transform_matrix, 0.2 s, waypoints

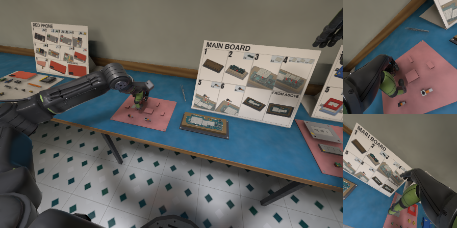R 533 -253 326, 0 0 -100, 100 0 0, 96, tips 15 -12 123, 21 106 124, 4 106 125, -13 107 122, -28 104 102. L 528 277 37, 0 0 -100, -100 0 0, 15, tips 17 -26 107, 17 -69 108, 7 -43 74, -10 -40 66, -21 -39 60. Base. Head 16 44. Camera 101 23 442, 69 20 -70, 27 -96 0
right matrix: 0.000 1.000 -0.002 0.533 1.000 0.000 0.000 -0.253 0.000 -0.002 -1.000 0.326; gripper: 0.096; thumb: 0.015 -0.012 0.123; index: 0.021 0.106 0.124; middle: 0.004 0.106 0.125; ring: -0.013 0.107 0.122; little: -0.028 0.104 0.102
left matrix: -0.003 -1.000 0.002 0.528 -1.000 0.003 -0.002 0.277 0.002 -0.002 -1.000 0.037; gripper: 0.015; thumb: 0.017 -0.026 0.107; index: 0.017 -0.069 0.108; middle: 0.007 -0.043 0.074; ring: -0.010 -0.040 0.066; little: -0.021 -0.039 0.060
base: 0.000 0.000 0.000
head: 0.278 0.769

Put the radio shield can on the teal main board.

right matrix: 0.000 1.000 -0.001 0.533 1.000 0.000 0.000 -0.253 0.000 -0.001 -1.000 0.326
left matrix: -0.002 -1.000 0.004 0.534 -1.000 0.002 -0.002 0.317 0.002 -0.004 -1.000 0.030; middle: 0.007 -0.044 0.074
